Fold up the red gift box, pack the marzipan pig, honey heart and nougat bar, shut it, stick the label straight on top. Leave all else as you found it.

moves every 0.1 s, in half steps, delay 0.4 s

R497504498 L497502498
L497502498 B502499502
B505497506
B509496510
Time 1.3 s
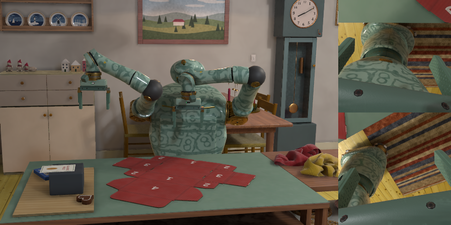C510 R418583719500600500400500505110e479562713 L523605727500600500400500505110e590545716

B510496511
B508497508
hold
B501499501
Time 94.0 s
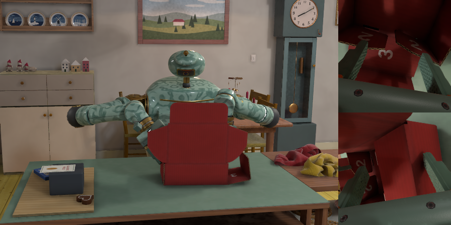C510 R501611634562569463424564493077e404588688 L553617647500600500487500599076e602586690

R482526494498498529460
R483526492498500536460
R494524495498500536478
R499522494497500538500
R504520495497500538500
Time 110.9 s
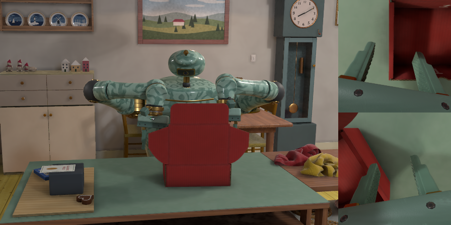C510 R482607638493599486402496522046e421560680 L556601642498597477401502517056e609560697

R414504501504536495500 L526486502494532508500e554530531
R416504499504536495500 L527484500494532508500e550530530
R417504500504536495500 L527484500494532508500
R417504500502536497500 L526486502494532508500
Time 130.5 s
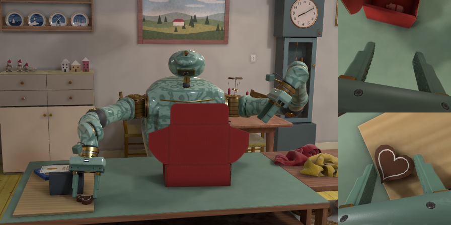C510 R432632580498589455400500505056e424588674 L589581649442581494492501600056e632576709

hold
R496510492500500500496
R496510492500500500509
hold
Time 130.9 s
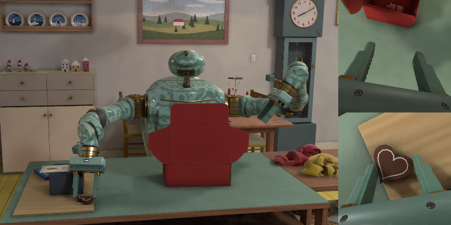C510 R432632580498589455400500505052e424588674 L589581649442581494492501600056e632576709

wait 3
R497488490
R497464490
R498434493
R500418497
R505414506e490446510
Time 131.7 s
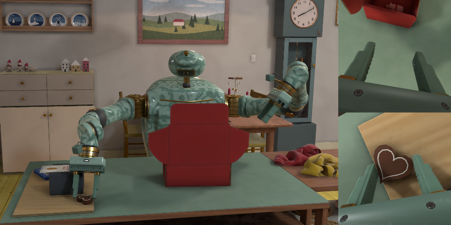C510 R432632580498589455400500505052e424588674 L589581649442581494492501600056e632576709

R513422520
R530454547503500500500
R545488574506500499500
R551506586506500499500
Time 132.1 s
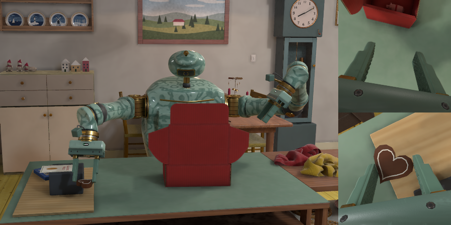C510 R432618580498589455400500505052e424583674 L589581649442581494492501600056e632576709

R552508587506500499500
R553508585507500498500
R556508585507500498500
R560508583508500499500
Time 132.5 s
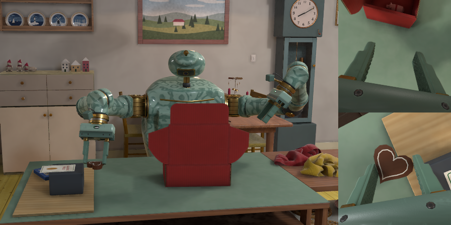C510 R440606593497590456400500505052e416577679 L589581649441581494492501600056e632576709

R567508578
R574508568507498498500
R579508562508498499500e532462481
R588506553508500499500
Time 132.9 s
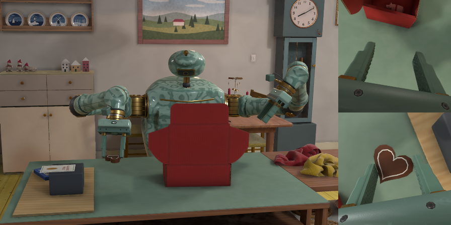C510 R453606612497591458400500506052e407576686 L589581649441581494492501600056e632576709

R592506544508500499500
R596506535508500499500
R598506526506500499500
R600504520506500499500
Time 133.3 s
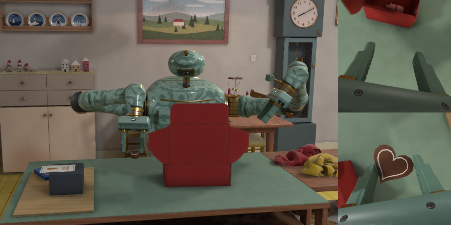C510 R470607627498592462400500505052e408572685 L589581649442581494492501600056e632576709

R600504517507500498500
R600504517507498498500
R601504516507498498500
R599504515507500498500
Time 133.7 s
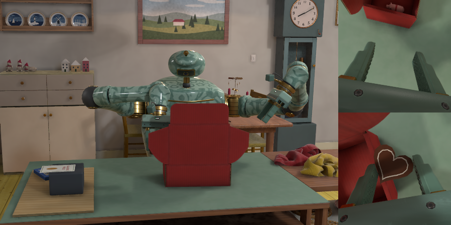C510 R492607635497594467400499505052e421566678 L589581649442581494492501600056e632576709

R592508514506500499500
R564522511
R532532504
R510524497
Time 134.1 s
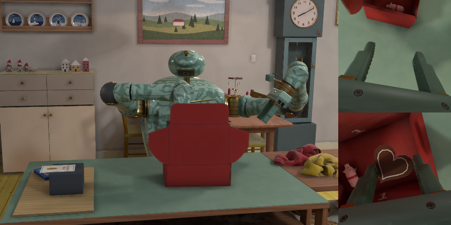C510 R514607639498596472400500505052e441561672 L589581649442581494492501600056e632576709

R501512498501500498500
hold
hold
hold
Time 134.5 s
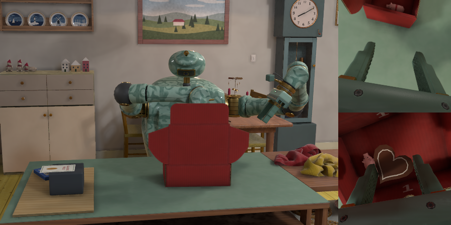C510 R527611642498596474400499505052e454561670 L589581649442581494492501600056e632576709

hold
R497502498
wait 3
R497528498e518512496
R498554496
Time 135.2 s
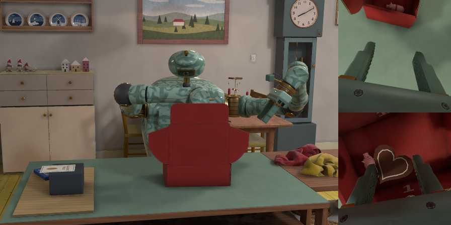C510 R527611642498597474400500505052e455562670 L589581649442581494492501600056e632576709

R500570497
R498574499
R498564499
R498550499
R498536499501498498500
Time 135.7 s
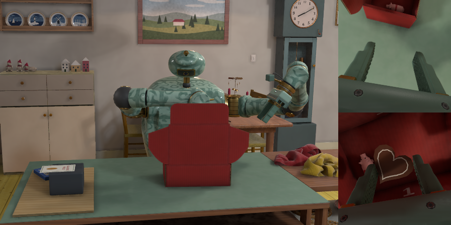C510 R527617642498597474400499505052e454566669 L589581649442581494492501600056e632576709

R500528497
R498516496
hold
hold
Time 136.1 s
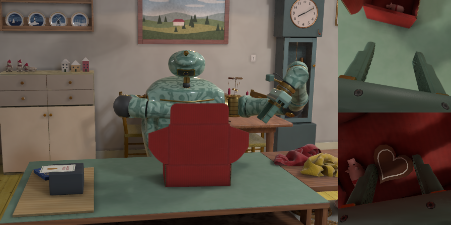C510 R527630642498597474400499505052e454573667 L589581649442581494492501600056e632576709

R497506498500502500512
hold
hold
hold
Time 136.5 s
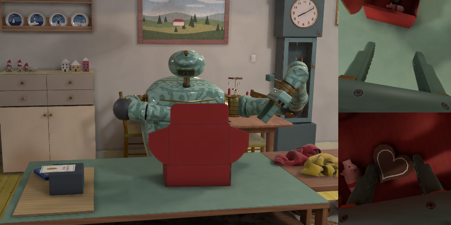C510 R527633642499597474400500505052e454576667 L589581649442581494492501600056e632576709

R500498497
R500480497
R498456499
R497434498
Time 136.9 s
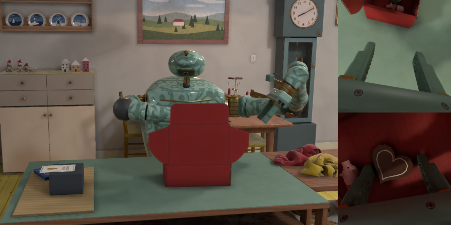C510 R526633642498597474400500505064e454576667 L589581649442581494492501600056e632576709

R498422496
R498430496
R500448497
R498474499
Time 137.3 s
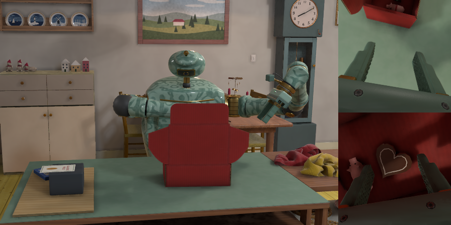C510 R527626642498597474400500505064e454572668 L589581649442581494492501600056e632576709

hold
hold
R498504496
R497500498500500500492
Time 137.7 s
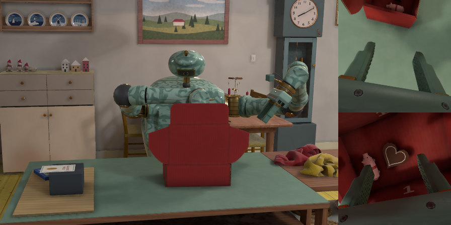C510 R527612642499597474400500505064e454563670 L589581649442581494492501600056e632576709

R488486496500498500500
R472474497503496500500
R441482498504492501500
R411496495506488502500e438500509
R396502495506486502500e426510512
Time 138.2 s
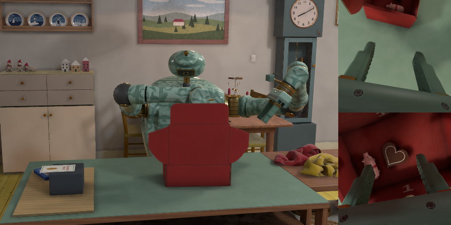C510 R526611642499597474400500505062e454562670 L589581649442581494492501600056e632576709

R395506496506486502500
R397506497506486502500
R395504496508484503500
R394506498508484503500
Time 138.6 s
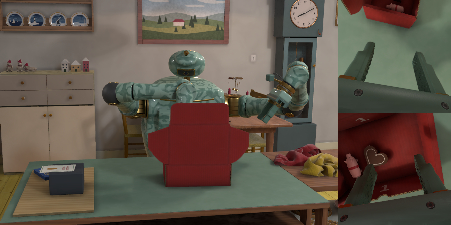C510 R515607642500597476400499499056e443561672 L589581649441581494492501600056e632576709

R394506498506486502500
R395504496506486502500
R396504495508486503500
R396506495508486503500
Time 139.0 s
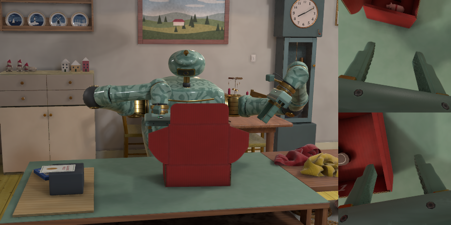C510 R489607642501598480401499486056e422566677 L589581649441581494492501600056e632576709

R395506496506486502500
R395504496506486502500
R395504496506486505500
R396504495506486505500
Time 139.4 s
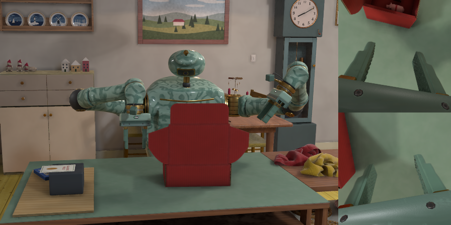C510 R469607642502599484403498477056e407571687 L589581649441581494492501600056e632576709

R396504495506486502500
R396506495506486502500
R396506495506486502500
R396504495506486502500
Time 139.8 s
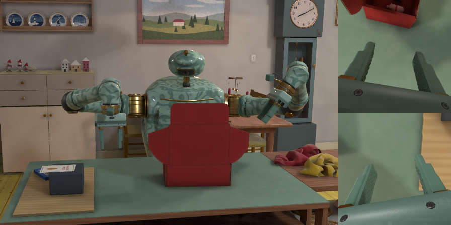C510 R446607642502599488406498466056e396574697 L589581649441581494492501600056e632576709

R394504495505486504500
R395506493506486505500
R395506493506486505500
R396506492505486504500
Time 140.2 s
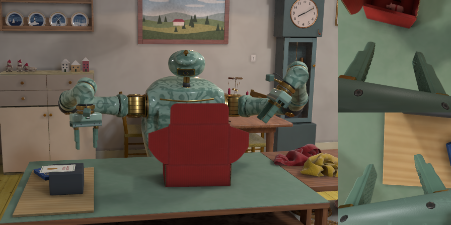C510 R420607642502600493411499454056e390577705 L589581649442581494492501600056e632576709

R399514491506486502500
R420544493503490502500
R450574493502494501500
R475578494502496501500
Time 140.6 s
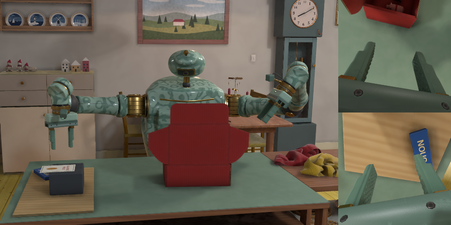C510 R397607642501600498417500444056e389578708 L589581649442581494492501600056e632576709

R489564494
R496536495499500502500
R499514494
hold
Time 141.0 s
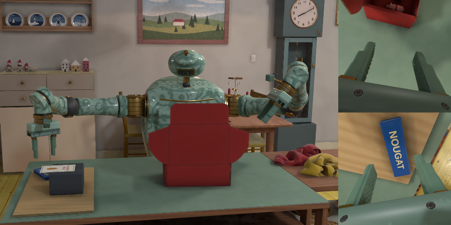C510 R383617642501600500421501439056e388581708 L589581649442581494492501600056e632576709

hold
hold
hold
R495522494500502500500
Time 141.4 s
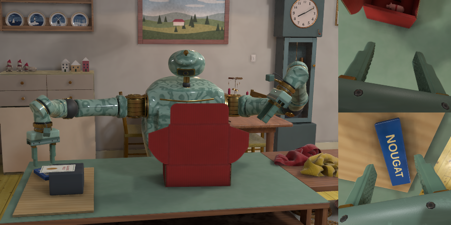C510 R383623642500600500421500438056e388584710 L589581649442581494492501600056e632576709

R496538492
R498540493501502498500
R496536495
R496534495
R496530495
R498520496
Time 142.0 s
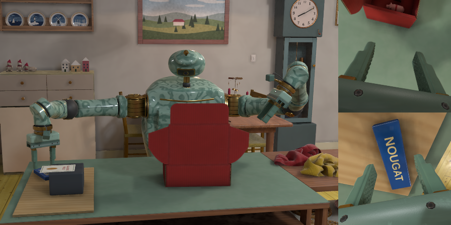C510 R383625641500600500421499439056e387584710 L589581649442581494492501600056e632576709

R498510496
hold
hold
hold
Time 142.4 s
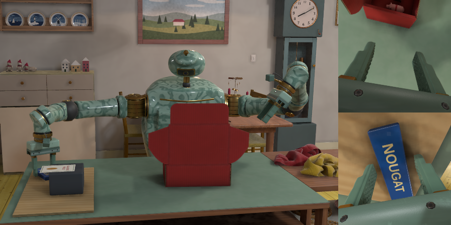C510 R382633641500600500420500440056e387586710 L589581649442581494492501600056e632576709

hold
hold
R496506495
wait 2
R498506496
R498506496500500500497
hold
R496504495500500500497
hold
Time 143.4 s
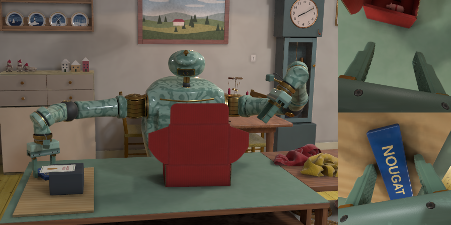C510 R383634641500600500420500440056e387586710 L589581649442581494492501600056e632576709

R498504496501500498497
R498506496
R496506495500500500497
hold
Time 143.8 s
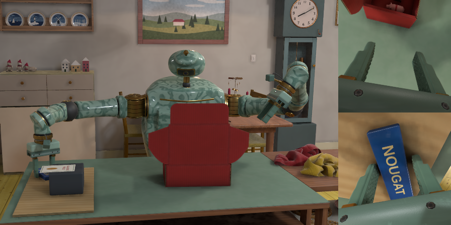C510 R383634641500600500420500440050e387586710 L589581649442581494492501600056e632576709

R498504496500500500497
hold
R496506495500500500497
hold
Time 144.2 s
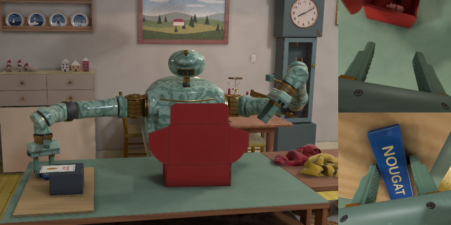C510 R383634641500600500420500440044e387586710 L589581649442581494492501600056e632576709

R496506495501500498497
hold
hold
hold
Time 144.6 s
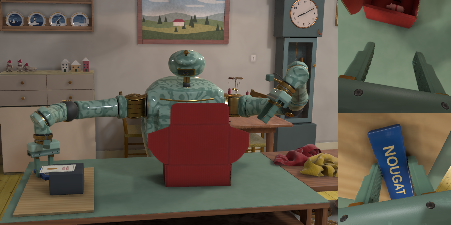C510 R383634641500600500420500440038e387586710 L589581649442581494492501600056e632576709

R498484496
R496460495
R496438495
R498424496
R502416494
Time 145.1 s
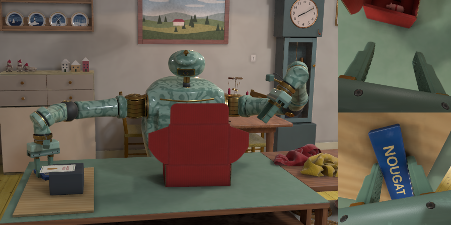C510 R383634641500600500420500440036e387586710 L589581649442581494492501600056e632576709

R512416494500502500500
R546444495500508500500
R582478494502512501500
R596498495502512501500
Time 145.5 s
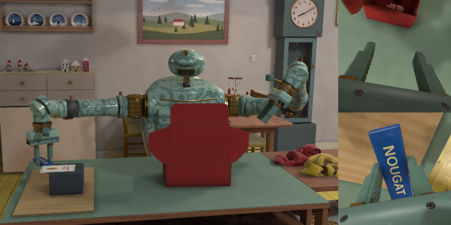C510 R383620641500600500420500440036e388583709 L589581649442581494492501600056e632576709

R599506495500512500500
R601508496500514497500
R604506495500514497500
R604506495501514498500
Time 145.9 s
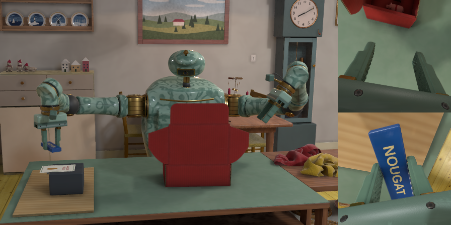C510 R393607641500600500417500444036e390579706 L589581649442581494492501600056e632576709

R604506495501512498500
R601506496501512498500
R601506496500514497500
R602506497500514497500
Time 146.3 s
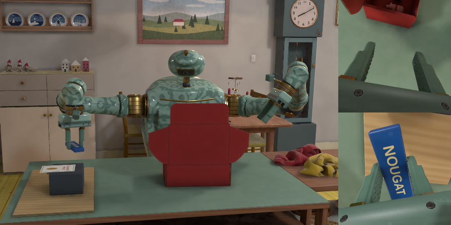C510 R416607641499600499412499452036e392578703 L589581649442581494492501600056e632576709

R602504497501512498500
R601504496501512498500
R601504496500514497500
R601504496498514499500
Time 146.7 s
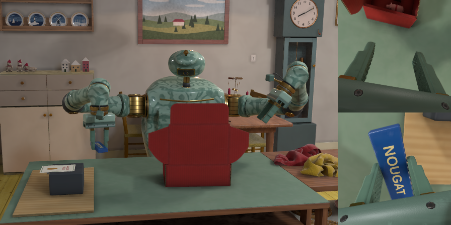C510 R438607640499600500408499462036e398575695 L589581649442581494492501600056e632576709

R601504496500512500500
R601504496501512498500
R601504496500514497500
R599504495498514499500
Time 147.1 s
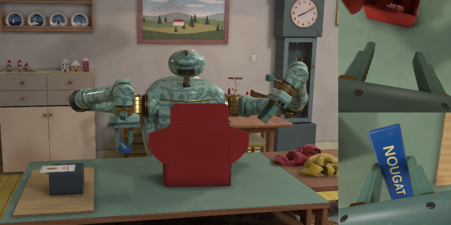C510 R461607640500600500404500472036e408571686 L589581649442581494492501600056e632576709

R599504495498512499500
R601502496500512497500
R595504497500512497500
R565520497498508499500
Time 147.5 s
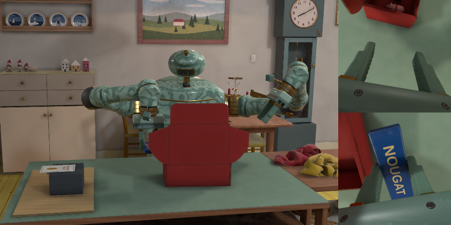C510 R484607640500600500402500482036e423566677 L589581649442581494492501600056e632576709

R531534496500504500500
R509526494
R501510496500500497500
hold
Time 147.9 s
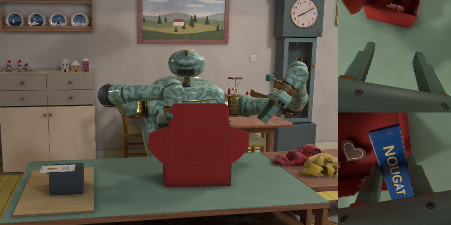C510 R506607639500600500400500491036e441563672 L589581649442581494492501600056e632576709

hold
hold
hold
R498522499
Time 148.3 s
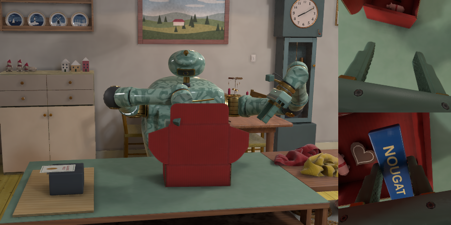C510 R510611639499600500400499494036e444565670 L589581649442581494492501600056e632576709

R500544500
R498558499
R498562499
R500564497
R500560497
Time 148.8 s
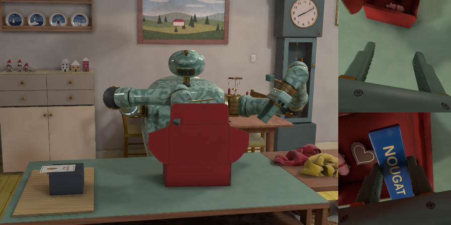C510 R510613639500600500400500493036e444566670 L589581649442581494492501600056e632576709

R498548499
R498534499
R500524497
R500520497
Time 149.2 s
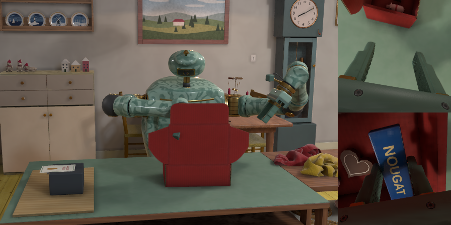C510 R510626639500600500400500494036e443573669 L589581649442581494492501600056e632576709

hold
R498506499
hold
hold
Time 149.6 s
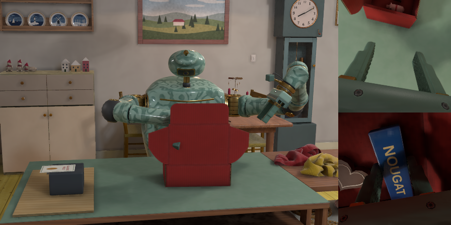C510 R510634639500600500400500494036e443578668 L589581649442581494492501600056e632576709

hold
hold
R498504496500500500512
hold
